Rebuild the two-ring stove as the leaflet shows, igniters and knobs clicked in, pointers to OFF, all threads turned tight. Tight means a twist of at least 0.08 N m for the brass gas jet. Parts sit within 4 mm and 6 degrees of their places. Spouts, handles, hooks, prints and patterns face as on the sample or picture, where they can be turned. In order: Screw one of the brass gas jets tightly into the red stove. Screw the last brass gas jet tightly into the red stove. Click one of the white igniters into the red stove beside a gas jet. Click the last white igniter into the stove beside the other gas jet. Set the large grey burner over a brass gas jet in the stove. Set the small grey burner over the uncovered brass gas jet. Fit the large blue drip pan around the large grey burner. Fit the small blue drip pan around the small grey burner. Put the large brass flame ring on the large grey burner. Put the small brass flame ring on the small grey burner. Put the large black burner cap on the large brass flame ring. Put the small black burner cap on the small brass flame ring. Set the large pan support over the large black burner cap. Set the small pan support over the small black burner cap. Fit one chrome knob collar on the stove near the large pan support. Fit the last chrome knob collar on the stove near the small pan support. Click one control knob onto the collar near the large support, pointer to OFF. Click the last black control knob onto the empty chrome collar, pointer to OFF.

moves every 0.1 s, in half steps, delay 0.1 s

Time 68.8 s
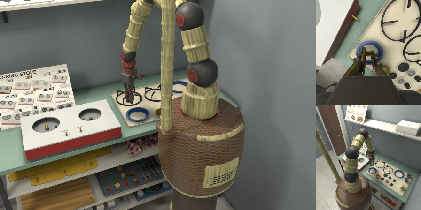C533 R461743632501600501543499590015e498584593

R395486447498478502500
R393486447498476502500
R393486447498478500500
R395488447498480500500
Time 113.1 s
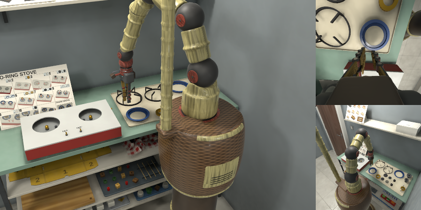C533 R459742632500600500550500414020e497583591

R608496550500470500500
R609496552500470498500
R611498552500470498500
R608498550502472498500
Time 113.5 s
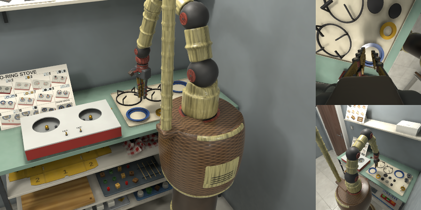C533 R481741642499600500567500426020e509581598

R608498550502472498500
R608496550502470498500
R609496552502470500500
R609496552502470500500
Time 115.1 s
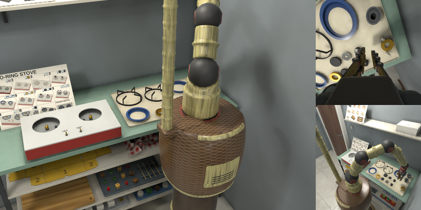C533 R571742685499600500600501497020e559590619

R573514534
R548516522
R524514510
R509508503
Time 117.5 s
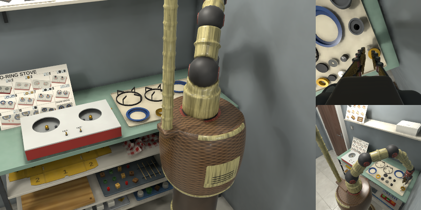C533 R585747692500600500600500500020e569598624

R499538496
R498536498
R498530498
R499524496
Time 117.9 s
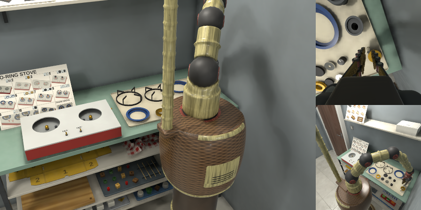C533 R585754692500600500600500500020e569603626

R500514498
R499506496
hold
R499498496
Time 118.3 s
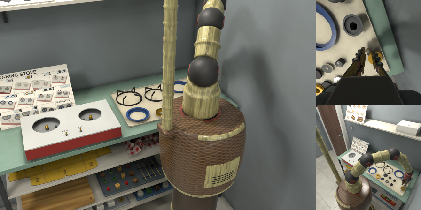C533 R585758692500600500600500500020e569606628

R500498498500500500487
hold
hold
hold
hold
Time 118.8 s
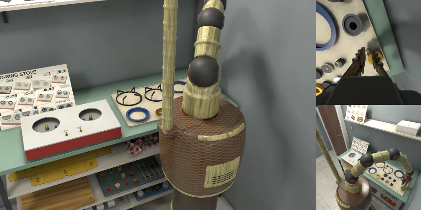C533 R585758692500600500600500500020e569607628

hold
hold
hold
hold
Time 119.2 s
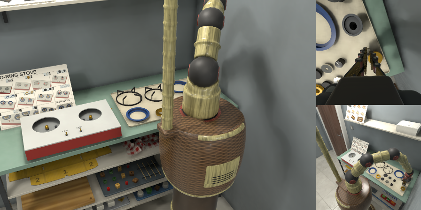C533 R585758692500600500600500500007e569607628

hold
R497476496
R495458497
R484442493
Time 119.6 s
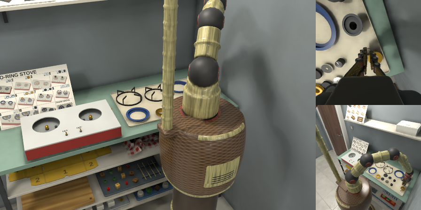C533 R585757692500600500600500500007e569606627

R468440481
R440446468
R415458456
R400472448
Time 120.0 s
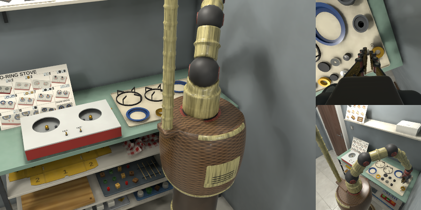C533 R579746689500600501600500500008e565596623

R395480447
R395486447
R395490447498500502500
R395490447
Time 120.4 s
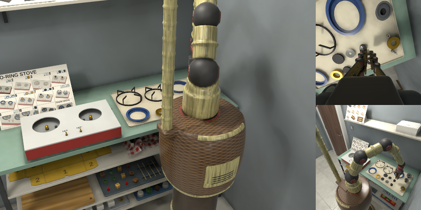C533 R561742680501600501600499500007e553588617

R395490445
R395490445
R395490447
R395490447
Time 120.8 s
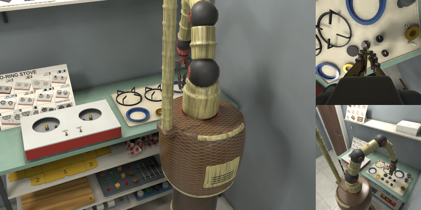C533 R539741670500600500600500500007e541584612

R393490447
R393490447
R395490447
R396490449
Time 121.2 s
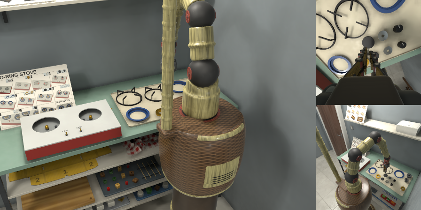C533 R515740659500600500600500500007e529581606

R396490449
R396490449
R396490449
R396490449
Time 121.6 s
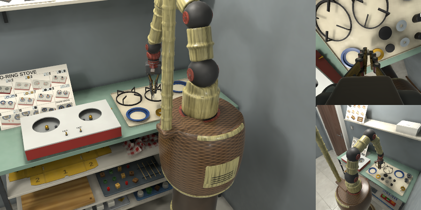C533 R494738648500600500600500500007e517579600

R398492449
R398490449
R396490449
R396490451
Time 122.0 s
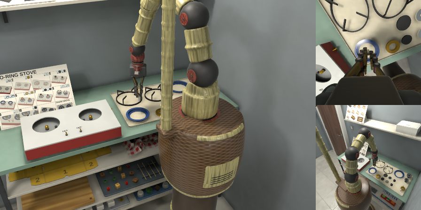C533 R475737639500600500600500500007e505579593

R398490449
R396490449
R396490449
R396490451
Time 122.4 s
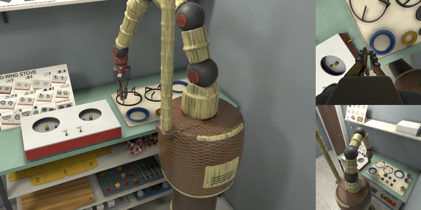C533 R454736629500600500600500500007e494580586

R396490451
R396490449
R396488449
R398490449
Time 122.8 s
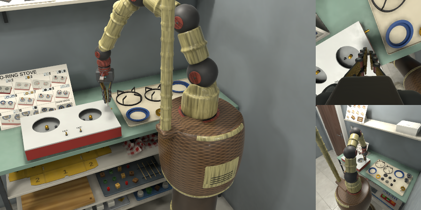C533 R432734619500600500600500500007e484583580

R398490449500500500500
R398490449
R396490449
R398490449
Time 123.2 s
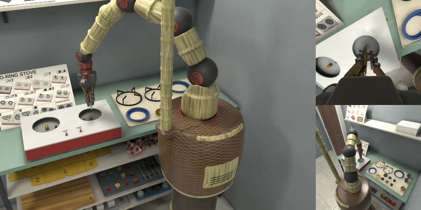C533 R411733609501600500600499500007e473588573

R398488449
R400490448
R400492450
R404498452
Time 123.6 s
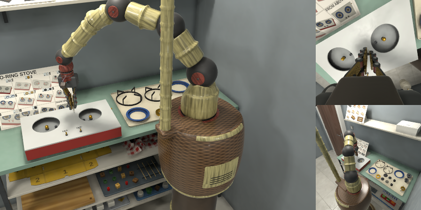C533 R387731598501600500600499500007e463596567

R411502455
R431508463
R453512474
R477510486
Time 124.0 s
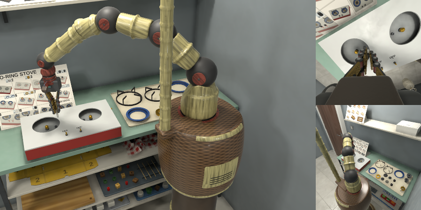C533 R368732589501600500600499500007e454607563

R493508495
hold
R504498499
hold
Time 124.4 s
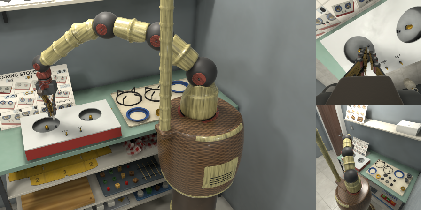C533 R365735587501600500600499500007e452610562

hold
hold
hold
hold
R506494501
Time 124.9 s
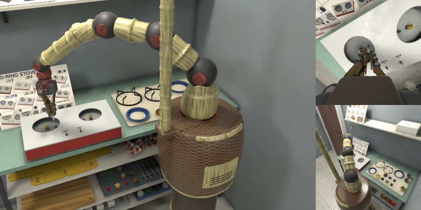C533 R365735587500600500600500500007e452610562

R508494501
hold
hold
hold
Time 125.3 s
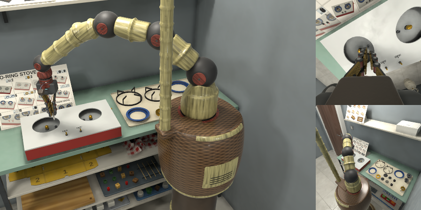C533 R365735588500600500600500500007e452610562

hold
hold
R504496499
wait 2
R502514502
R503532504
R504546501
R502540500500498502500
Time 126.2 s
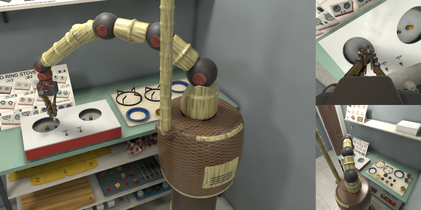C533 R365738588500600500600500500007e451612563

R504530497
R504520499500500502500
R504512499
R504508499
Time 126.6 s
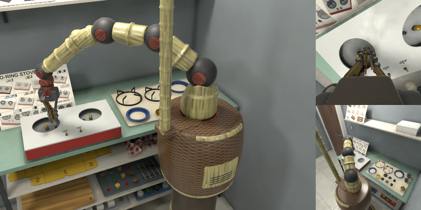C533 R365745588500600500600500501007e450617563

hold
hold
hold
hold
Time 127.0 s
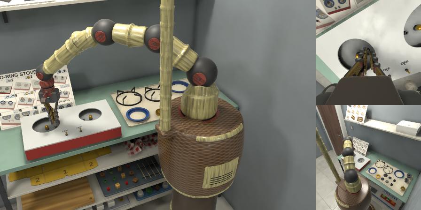C533 R365747588500600500600500501007e449618563

hold
R504496497500500500510
hold
hold
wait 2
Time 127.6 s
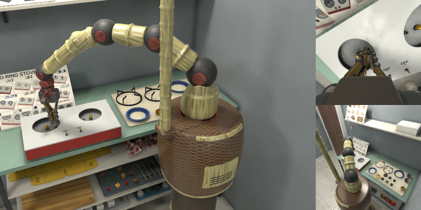C533 R365747588500600500600500501008e449618563

hold
hold
hold
R504484499
R504472501
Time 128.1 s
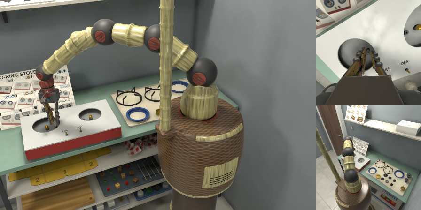C533 R365747588500600500600500501017e449618563

R504464501
R506470499
R504480499
hold
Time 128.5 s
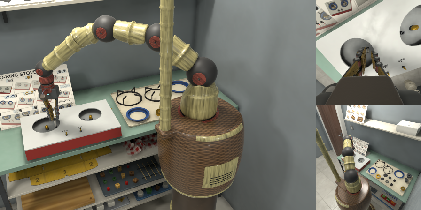C533 R366742588500600500600500501017e451614563

hold
R504498497500500500483
R504496497
hold
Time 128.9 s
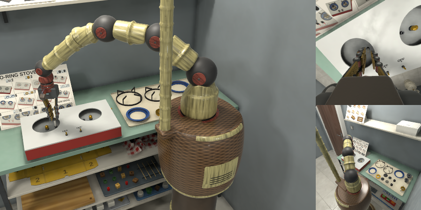C533 R365742588500600500600500501017e451614563

hold
hold
hold
hold
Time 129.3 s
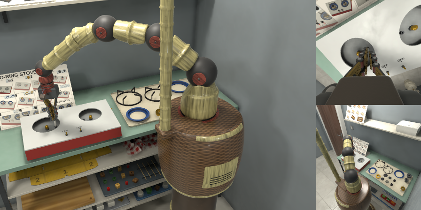C533 R365742588500600500600500501000e451614563

hold
hold
R504508499
R504520499
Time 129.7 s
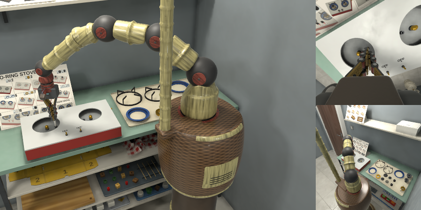C533 R365742588500600500600500501000e451614563

R506524499
R506518497
R508516497
R510522496
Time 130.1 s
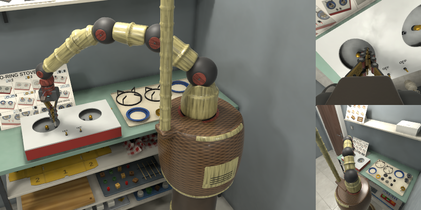C533 R365745588500600500600500501000e450617563

R511530496
R513536496
hold
hold
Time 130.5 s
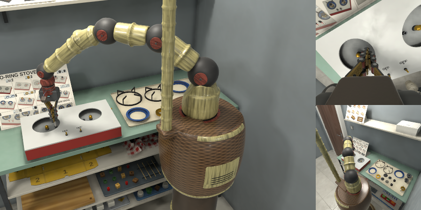C533 R365745588498600500600502501000e450618563

R510526496
R508514497
R506500497
R504490497
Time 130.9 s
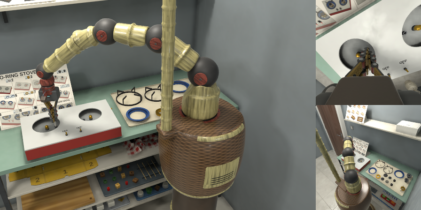C533 R365745588499600500600501501000e449618563

R504488497
hold
hold
R504474499500500502520
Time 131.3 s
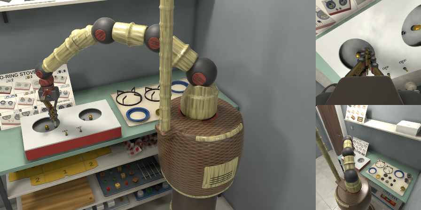C533 R365745588501600500600499501000e450617563

R508466501500500502500
R523460506
R547466514
R574474526
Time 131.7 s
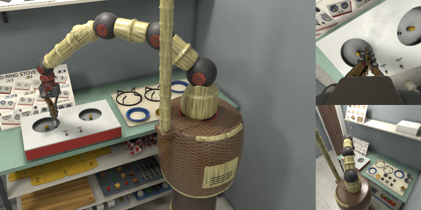C533 R368739589499600500600501501000e452612563

R593482535
R608492540500500500500
R610496540
R610498540
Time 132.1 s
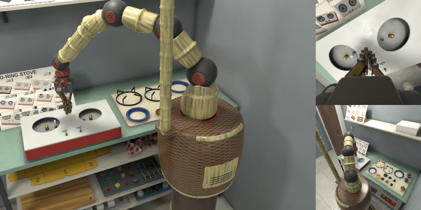C533 R387737596498600500600502501003e461599567

R610498540
R610500540
R610500540
R610500540
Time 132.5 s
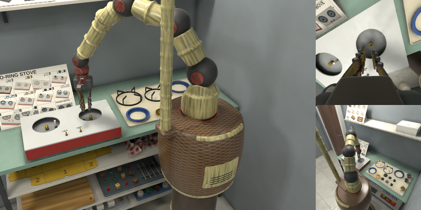C533 R406737603498600500600502501020e471591572

R610500540
R610500540
R612500539
R610500540
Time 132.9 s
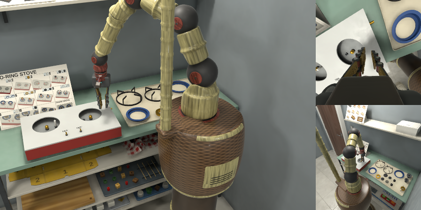C533 R430738612498600500600502501020e482585577

R610500538
R608500540
R610500540
R610500540
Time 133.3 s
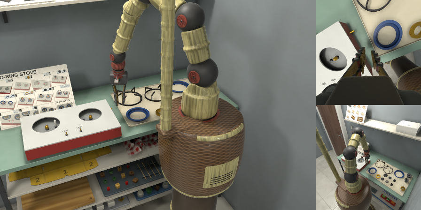C533 R450739620498600500600502501020e493581583

R610500540
R610500540
R608500540
R610502540
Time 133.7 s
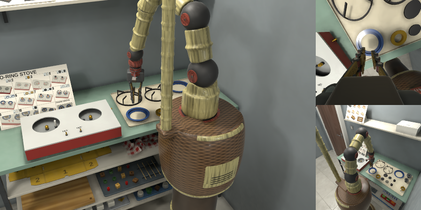C533 R474739629498600500600502501020e504578589

R610502540
R611500542
R609500542
R611500542
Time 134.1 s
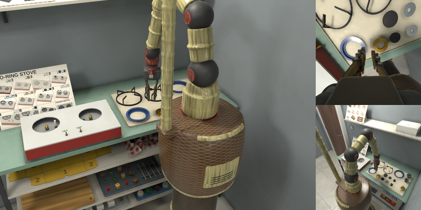C533 R496740637498600500600502501020e516577595

R610500540
R610500540
R611500542
R611502542
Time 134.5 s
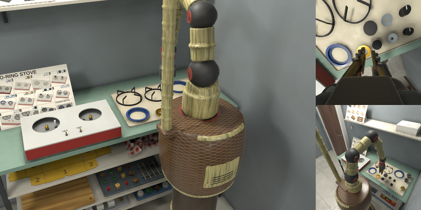C533 R518741645498600500600502501020e529577600

R609502542500500500500
R609502542
R609500542
R609500542
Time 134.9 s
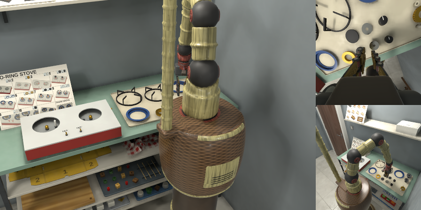C533 R538742652498600499600502501020e543579605

R608500540
R609500542
R609500542
R609502542
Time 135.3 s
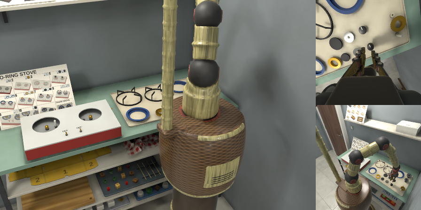C533 R563743661498600499600502501020e556582609

R606504540
R602508537
R594510537
R572516528
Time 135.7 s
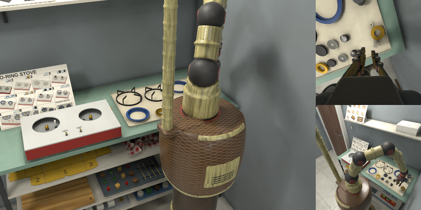C533 R584744669498600500600502501020e568587613

R548518518
R524514508
R509508503
hold
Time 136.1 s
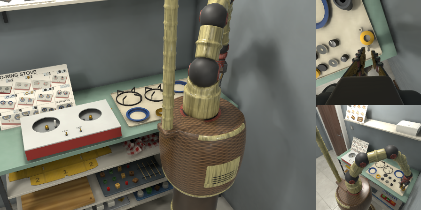C533 R593748673498600499600502501020e575593616

hold
R500496498
hold
hold
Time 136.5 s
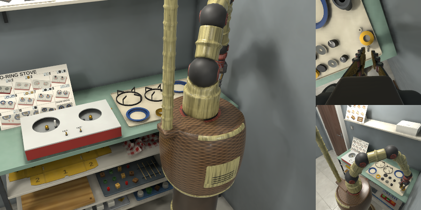C533 R593749673499600500600501501020e575593616

hold
hold
R495496497
R493498495
hold
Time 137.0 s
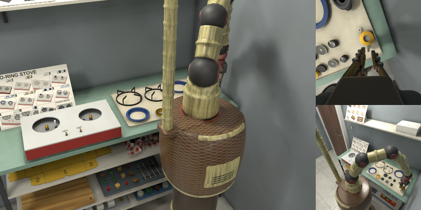C533 R593749673499600500600501501020e575593616

R497496496
hold
hold
hold
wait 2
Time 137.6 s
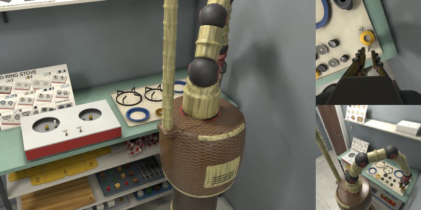C533 R593749673499600500600501501020e575593616

R501514496502500498500
R501530496
R501538494500500498500
R500532498
R499522496
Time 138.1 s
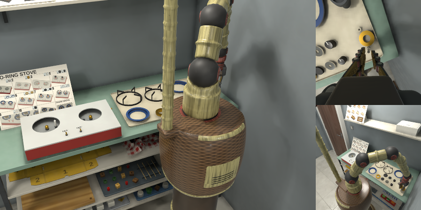C533 R593754672500600500600500501020e575597618

R499512496
R499502496
hold
R498498498502500500487
